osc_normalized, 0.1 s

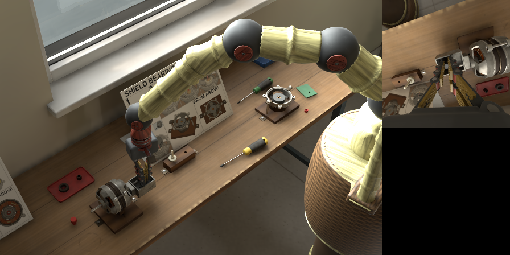R 627 369 108, 1 0 -100, 41 91 0, 9. Base. Camera -206 1173 1493, 44 -55 -71, -78 -62 0

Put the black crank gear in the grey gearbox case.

[-0.001, -0.001, -0.019, 0.000, 0.000, 0.000, 0.99, 0.000, 0.000, 0.000]
